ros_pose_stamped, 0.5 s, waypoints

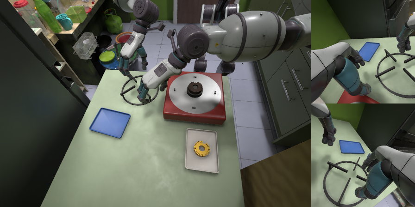R 621 -472 96, 15 6 -99, 70 -71 7, 65, tips 21 16 153, 30 100 155, 6 101 154. L 757 -366 111, -7 -15 -99, -67 74 -7, 65, tips 21 -15 153, 30 -100 155, 6 -101 155. Camera 1120 -258 602, -53 -16 -84, -15 98 -9
right_pose: {position: {x: 0.6208, y: -0.4720, z: 0.0960}, orientation: {x: 0.921, y: 0.380, z: 0.082, w: 0.002}}
right_gripper: {position: 0.0646}
right_thumb: {thumb_x: 0.0211, thumb_y: 0.0155, thumb_z: 0.1534}
right_index: {index_x: 0.0298, index_y: 0.1004, index_z: 0.1546}
right_middle: {middle_x: 0.0058, middle_y: 0.1007, middle_z: 0.1542}
left_pose: {position: {x: 0.7570, y: -0.3657, z: 0.1110}, orientation: {x: 0.356, y: -0.931, z: 0.058, w: 0.059}}
left_gripper: {position: 0.0647}
left_thumb: {thumb_x: 0.0209, thumb_y: -0.0152, thumb_z: 0.1533}
left_index: {index_x: 0.0302, index_y: -0.1002, index_z: 0.1549}
left_middle: {middle_x: 0.0060, middle_y: -0.1005, middle_z: 0.1547}

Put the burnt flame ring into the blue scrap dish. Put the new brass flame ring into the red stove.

right_pose: {position: {x: 0.6703, y: -0.3145, z: 0.1342}, orientation: {x: 0.916, y: 0.399, z: 0.039, w: 0.006}}
right_gripper: {position: 0.0650}
right_thumb: {thumb_x: 0.0211, thumb_y: 0.0152, thumb_z: 0.1534}
right_index: {index_x: 0.0298, index_y: 0.1007, index_z: 0.1547}
right_middle: {middle_x: 0.0059, middle_y: 0.1008, middle_z: 0.1542}
left_pose: {position: {x: 0.8798, y: -0.2260, z: 0.1048}, orientation: {x: 0.322, y: -0.946, z: 0.028, w: 0.019}}
left_gripper: {position: 0.0651}
left_thumb: {thumb_x: 0.0211, thumb_y: -0.0149, thumb_z: 0.1533}
left_index: {index_x: 0.0302, index_y: -0.1004, index_z: 0.1549}
left_middle: {middle_x: 0.0060, middle_y: -0.1006, middle_z: 0.1546}
